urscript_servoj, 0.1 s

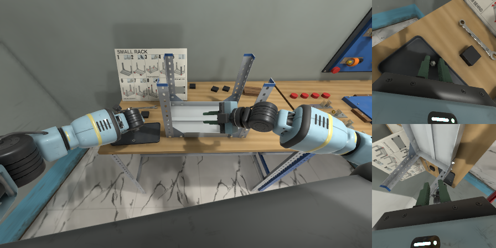R joints 64 60 -62 120 54 -35 -41, 509 -163 170, 60 61 -52, -69 6 -72, 22. L joints 89 21 -99 72 36 -71 -80, 650 195 30, 56 32 -76, 51 -86 1, 22. Torso joints 477. Base. Head -10 49. Camera 141 -13 575, 65 -11 -75, -17 -99 0
servoj([1.1248, 1.0426, -1.0752, 2.1001, 0.9401, -0.6028, -0.7112]) # right
rq_move(204) # right
servoj([1.5594, 0.3654, -1.7347, 1.2535, 0.6261, -1.2470, -1.4016]) # left
rq_move(205) # left
set_torso([0.477])
set_base([0.000, 0.000, 0.0000])
set_head([-0.1718, 0.8506])

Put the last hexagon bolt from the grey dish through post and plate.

servoj([1.1227, 1.0420, -1.0767, 2.0977, 0.9401, -0.6005, -0.7124]) # right
servoj([1.5522, 0.3631, -1.7340, 1.2447, 0.6231, -1.2416, -1.4033]) # left
set_torso([0.478])
set_base([0.000, 0.000, 0.0001])
set_head([-0.1747, 0.8505])
